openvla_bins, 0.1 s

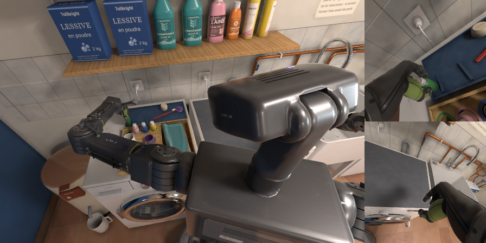R 552 45 723, -12 66 74, 25 -71 66, 13, tips 15 27 125, 15 67 126, 6 44 74, -9 40 66, -21 39 60. L -341 -26 1048, 4 70 71, 24 69 -69, 25, tips 16 -28 124, 23 -68 125, 6 -70 125, -10 -40 62, -21 -40 56. Base. Camera 788, -5 -70 -72

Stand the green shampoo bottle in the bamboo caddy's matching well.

128 128 128 128 128 128 33 128 128 128 128 128 128 128 128 128 128 128 128 128 128 128 128 128 128 128 128 128 28 128 127 127 128 128 128 128 128 128 128 128 127 128 128 128 128 128 128
